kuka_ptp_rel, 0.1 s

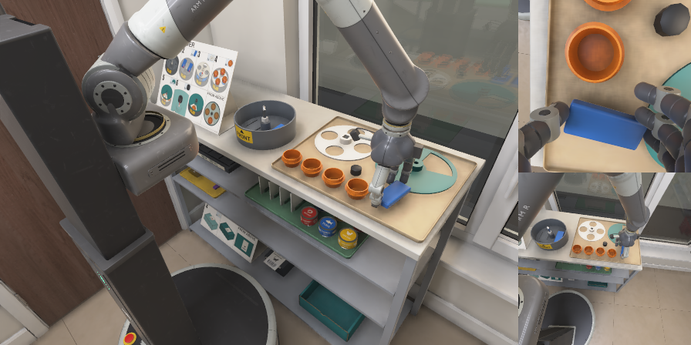R joints 44 48 -6 96 -2 42 -70, 450 -430 50, 2 0 -100, 100 8 2, 76, tips 0 -53 176, 30 42 178, 0 46 178, -30 61 178. Torso joints 825. Base. Camera -212 -649 649, 54 56 -63, 66 -75 -9

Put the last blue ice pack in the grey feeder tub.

GRIP(64.2)
SET_index({index_x 0.0, index_y 1.1, index_z -0.1})
SET_middle({middle_x 0.0, middle_y -1.3, middle_z -0.8})
